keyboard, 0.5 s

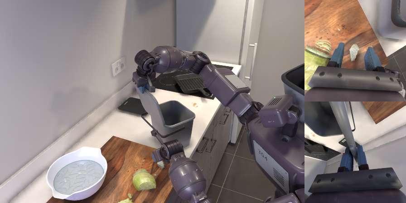R -69 609 1154, -10 94 32, -86 8 -50, 14. L -4 879 987, -30 73 62, 90 -1 44, 52. Camera 981, -2 51 86, 100 5 0

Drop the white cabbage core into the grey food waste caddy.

R> x5 L> a2 f19 w8 e4 x7
